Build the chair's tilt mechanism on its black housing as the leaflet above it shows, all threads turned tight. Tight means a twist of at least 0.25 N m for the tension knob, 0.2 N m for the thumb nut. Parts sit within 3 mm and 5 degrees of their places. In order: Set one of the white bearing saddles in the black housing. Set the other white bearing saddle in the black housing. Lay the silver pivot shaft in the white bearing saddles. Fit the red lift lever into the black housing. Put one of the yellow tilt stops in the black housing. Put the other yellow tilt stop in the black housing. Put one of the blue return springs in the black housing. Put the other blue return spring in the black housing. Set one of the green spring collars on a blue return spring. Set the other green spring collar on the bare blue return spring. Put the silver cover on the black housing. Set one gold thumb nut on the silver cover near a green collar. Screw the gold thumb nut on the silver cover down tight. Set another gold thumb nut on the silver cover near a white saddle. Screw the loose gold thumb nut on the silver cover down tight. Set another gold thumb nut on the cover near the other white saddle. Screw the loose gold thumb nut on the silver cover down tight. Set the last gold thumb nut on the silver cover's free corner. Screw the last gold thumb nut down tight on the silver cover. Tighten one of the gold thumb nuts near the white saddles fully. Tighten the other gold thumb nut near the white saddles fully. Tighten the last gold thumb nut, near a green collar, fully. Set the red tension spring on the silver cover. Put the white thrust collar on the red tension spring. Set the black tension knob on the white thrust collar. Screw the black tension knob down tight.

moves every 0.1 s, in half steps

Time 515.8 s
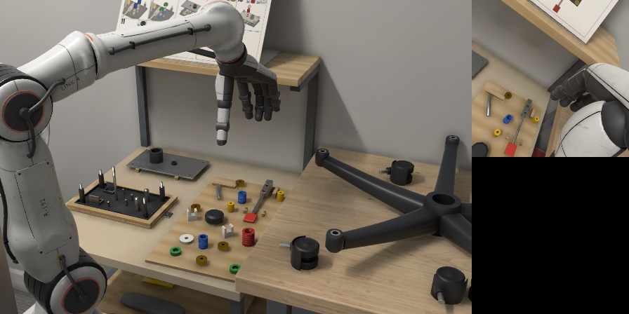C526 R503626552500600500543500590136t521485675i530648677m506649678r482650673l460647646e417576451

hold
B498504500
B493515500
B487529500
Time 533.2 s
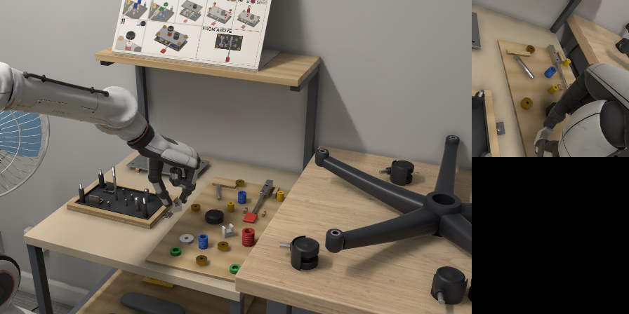C526 R463674554502600498586499551007t521547676i522586678m509564589r486560580l469559572e381575455

R458472530500444503500
R465474528502446501500
R465476528503448503500
R465476525503450503500
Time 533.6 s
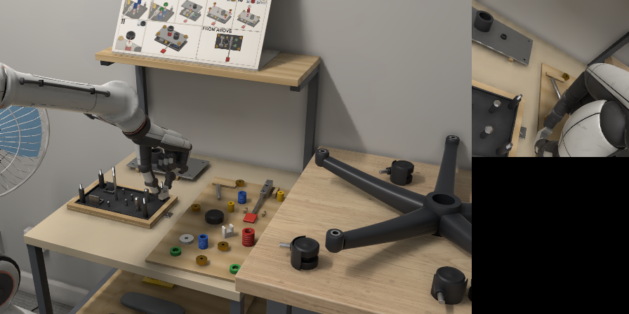C526 R455669560502600498559500581007t521547676i522586678m509564589r485561579l469559572e378575452

R466478523503452503500
R468476525502450501500
R466476526502446501500
R463476527503442503500
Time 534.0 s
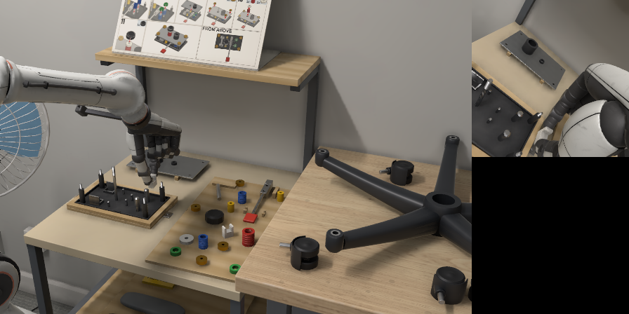C526 R448664566504600499524500597007t521547676i522586678m509564589r485561579l469559572e379575454

R462474528502440504500
R460472531500436503500
R457474534502434501500
R454476534503432503500
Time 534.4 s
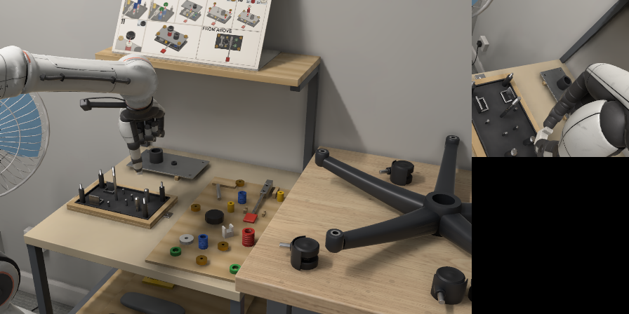C526 R439658573505600501476500597007t521547676i522586678m509564589r485561579l469559572e385575460

R453478533502434504500
R450478536500434503500
R446484540500434503500
R441492544500432503500
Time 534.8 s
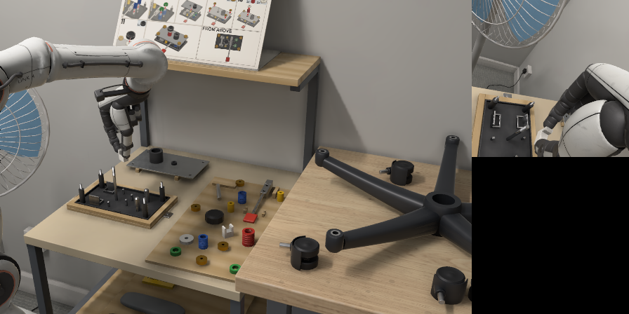C526 R427654581504600503432500573007t521547676i522586678m509564589r485561579l469559572e393576471

R438516547500432503500
R439542545500438503500
R455568533500458503500
R476580516500480503500
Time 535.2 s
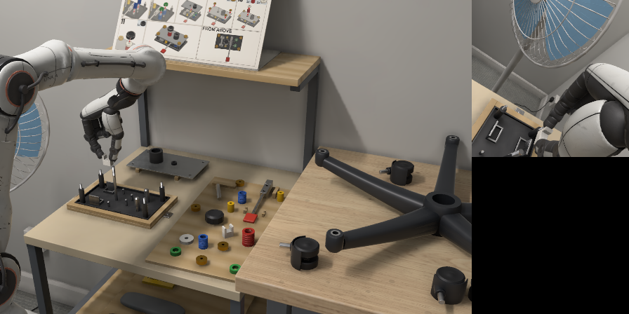C526 R416665590502600504409501542007t521547676i522587678m509564589r485561579l469559572e399581487

R492570503500492503500
R498548499
R500522497
R500506497
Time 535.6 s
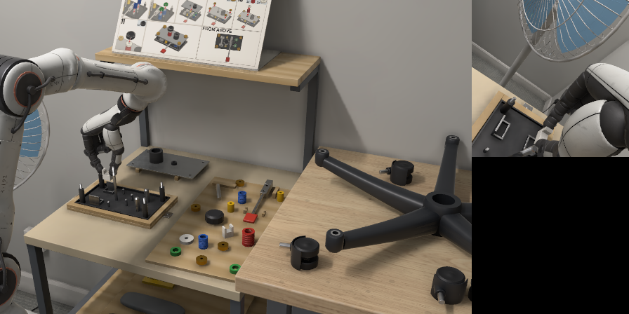C526 R415674590501600504408500540007t521547676i522586678m509564589r485561579l469559572e401582491

hold
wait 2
Rt503518495
hold
R500498497
